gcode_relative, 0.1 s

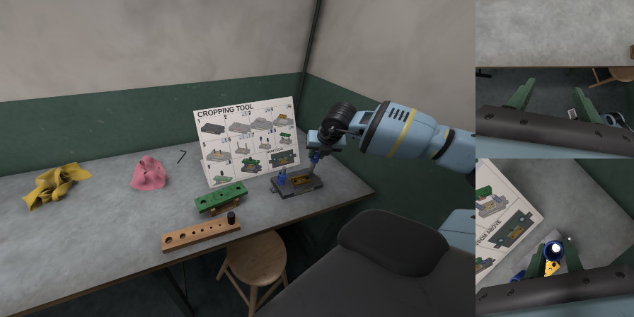R 477 -579 128, 30 -28 -91, -68 -74 1, 30. L 461 330 146, 42 -20 -89, -44 -90 0, 68. Base. Head -32 39. Camera 175 -45 548, 66 -41 -63, -53 -85 0

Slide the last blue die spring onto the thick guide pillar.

T1 G91 G1 X0.1 Y0.4 Z-13.7 A0.0 B0.0 C0.0 S0.1
